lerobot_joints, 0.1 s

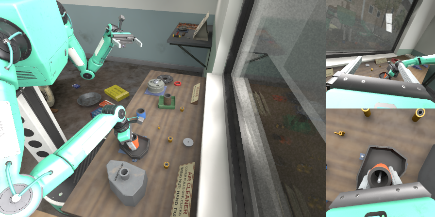R joints 21 54 -57 124 -149 79 62, 428 -252 771, 29 0 -96, 0 -100 0, 48. L joints 5 17 1 139 -103 67 -19, 448 105 1118, 44 -90 -7, -89 -44 14, 110. Torso joints 672. Camera 478 -768 1414, 13 75 -64, 99 -15 2
{"right_j1.pos": 21.2, "right_j2.pos": 54.0, "right_j3.pos": -57.3, "right_j4.pos": 124.4, "right_j5.pos": -149.2, "right_j6.pos": 78.8, "right_j7.pos": 61.6, "right_grip.pos": 43, "left_j1.pos": 5.3, "left_j2.pos": 17.1, "left_j3.pos": 0.7, "left_j4.pos": 139.5, "left_j5.pos": -103.4, "left_j6.pos": 66.9, "left_j7.pos": -19.5, "left_grip.pos": 100, "t1.pos": 672.3}

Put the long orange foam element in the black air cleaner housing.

{"right_j1.pos": 21.4, "right_j2.pos": 53.7, "right_j3.pos": -57.4, "right_j4.pos": 124.1, "right_j5.pos": -148.9, "right_j6.pos": 79.3, "right_j7.pos": 61.4, "right_grip.pos": 67, "left_j1.pos": 5.3, "left_j2.pos": 17.1, "left_j3.pos": 0.7, "left_j4.pos": 139.5, "left_j5.pos": -103.4, "left_j6.pos": 67.0, "left_j7.pos": -19.4, "left_grip.pos": 100, "t1.pos": 672.1}
